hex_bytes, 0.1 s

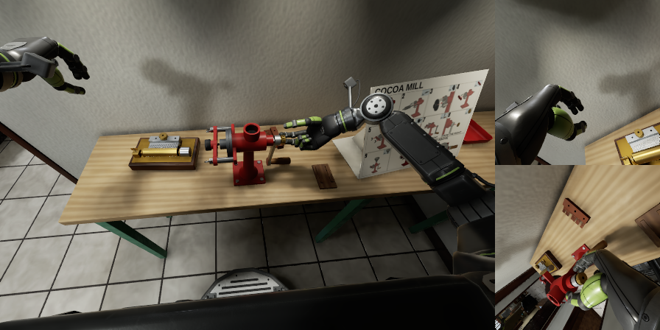R 112 398 406, -100 0 -9, -3 97 26, 46, tips 16 18 124, 24 76 126, 7 82 126, -10 40 66, -21 39 59. L -375 242 404, -4 89 46, 9 47 -88, 20, tips 15 -29 124, 24 -64 125, 6 -64 125, -10 -40 66, -21 -39 60. Base. Head -5 54. Camera 584, 0 81 59, 100 0 0

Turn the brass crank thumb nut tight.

7897FD7FC80080080089F800800800800800800800800800800800800800800800800800800800800800CA6800800800800800800800800800800800800800800800800800800800800
